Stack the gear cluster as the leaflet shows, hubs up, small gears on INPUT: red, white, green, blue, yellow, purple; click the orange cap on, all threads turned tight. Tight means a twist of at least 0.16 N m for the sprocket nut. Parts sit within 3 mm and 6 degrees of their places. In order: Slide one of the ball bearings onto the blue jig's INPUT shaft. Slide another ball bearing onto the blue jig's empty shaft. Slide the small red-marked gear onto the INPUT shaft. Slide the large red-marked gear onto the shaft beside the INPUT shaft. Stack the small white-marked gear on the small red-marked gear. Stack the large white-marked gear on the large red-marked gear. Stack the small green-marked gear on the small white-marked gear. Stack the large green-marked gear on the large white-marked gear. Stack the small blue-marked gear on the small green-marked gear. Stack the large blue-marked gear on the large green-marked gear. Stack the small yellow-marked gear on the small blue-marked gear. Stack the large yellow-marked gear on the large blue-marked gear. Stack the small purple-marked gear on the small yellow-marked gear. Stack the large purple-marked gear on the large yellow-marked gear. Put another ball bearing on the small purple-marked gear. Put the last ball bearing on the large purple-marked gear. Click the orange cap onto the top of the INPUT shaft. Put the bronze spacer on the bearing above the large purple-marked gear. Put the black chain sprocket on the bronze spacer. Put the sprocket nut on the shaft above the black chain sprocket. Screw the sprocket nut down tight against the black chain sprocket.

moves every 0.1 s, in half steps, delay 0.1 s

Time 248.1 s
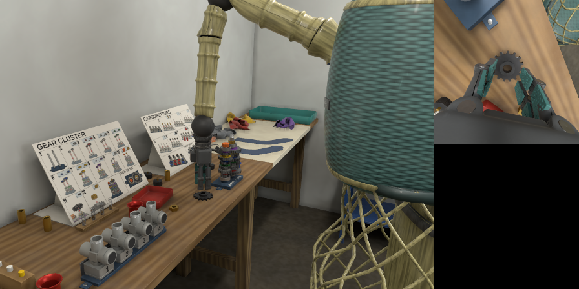C517 R491640576500600501524501403049e507465592

hold
hold
hold
hold
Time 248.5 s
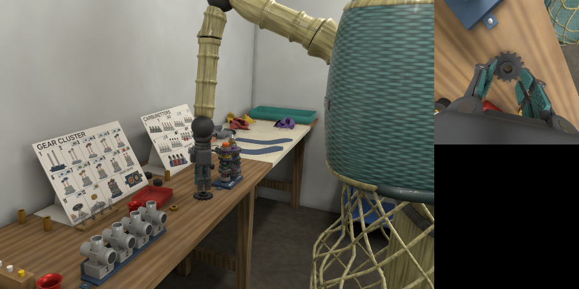C517 R491640576500600501524501403049e507465592

hold
hold
R502506498500498500500e498506502
R506514497498498500500e500516516
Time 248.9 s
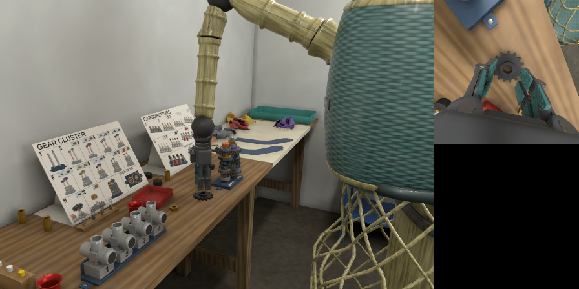C517 R491641576500600501524501403049e507465592

R506526499e503530536
R504532499e499538535
R502530500e495534519
R498520498500498502500e495522509
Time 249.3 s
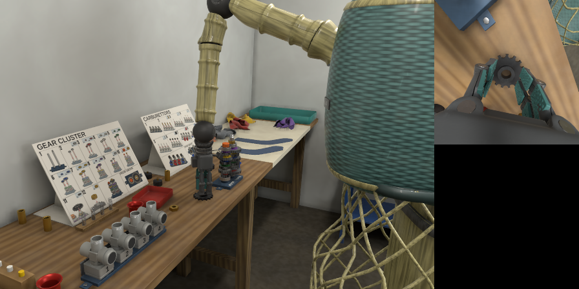C517 R492647576500600500524500403049e506472597

R500510498e499512504
R502502498500496500460e500504502
R502500500500498500460e500502502
R500500500500504500460
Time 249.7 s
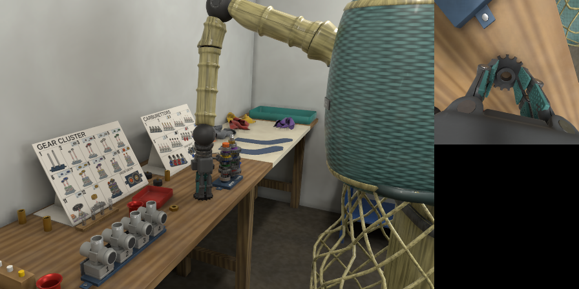C517 R492649576500600500526500404034e506474598

R500500500500504500490
R500500500500500500490
R500500500500500500490
hold
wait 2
